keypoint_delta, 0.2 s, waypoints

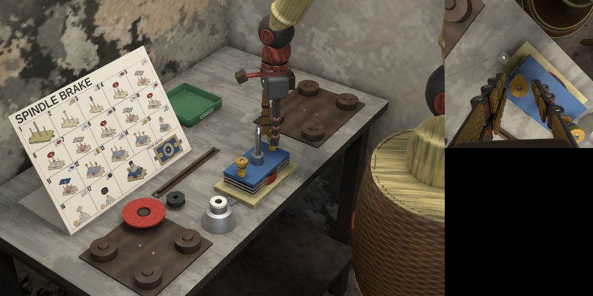R 118 966 1406, 1 100 0, 14 0 -99, 40. Base. Camera 1072, 0 58 81, 100 1 0

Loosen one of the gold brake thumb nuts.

R501500499501499479495500525 B500500500
